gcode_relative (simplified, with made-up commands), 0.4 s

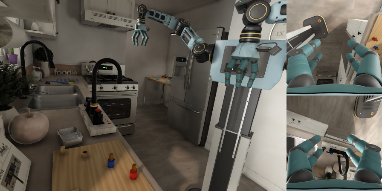R 170 -673 500, 0 0 -100, 0 100 0, 57, tips 19 -37 131, 19 37 131, -19 37 131, -19 -37 131. L 408 51 353, 0 0 -100, 96 -28 0, 59, tips 19 37 131, 19 -38 132, -19 -38 132, -19 38 132. Base. Camera 1046 160 412, -74 -63 -24, -66 74 9

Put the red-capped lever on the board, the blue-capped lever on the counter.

T1 G91 G1 X-1.3 Y0.7 Z2.6 A0.0 B0.0 C0.0 S56.3
T1 M100 (thumb) 0.0 -1.0 -0.2
T1 M100 (index) 0.0 2.5 -0.2
T1 M100 (middle) 0.0 2.5 -0.2
T1 M100 (ring) 0.0 -2.5 -0.2
T2 G91 G1 X10.0 Y16.3 Z-21.1 A-0.5 B-0.2 C6.0 S50.7
T2 M100 (thumb) 0.0 -0.3 -0.5
T2 M100 (index) 0.0 1.9 -0.3
T2 M100 (middle) 0.0 2.0 -0.3
T2 M100 (ring) 0.0 -1.9 -0.4
